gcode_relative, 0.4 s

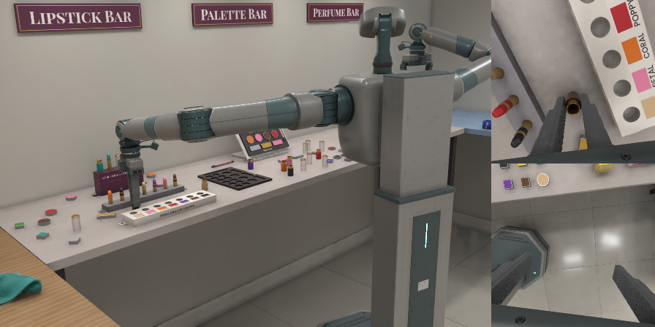R 381 -475 308, 0 0 -100, 0 -100 0, 128. L 390 795 34, 0 0 -100, -100 -1 0, 23. Base. Camera -1314 1193 622, 87 -42 -26, -45 -89 -3

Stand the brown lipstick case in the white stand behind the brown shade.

T2 G91 G1 X-0.3 Y-1.9 Z17.6 A0.0 B0.1 C-1.8 S0.4
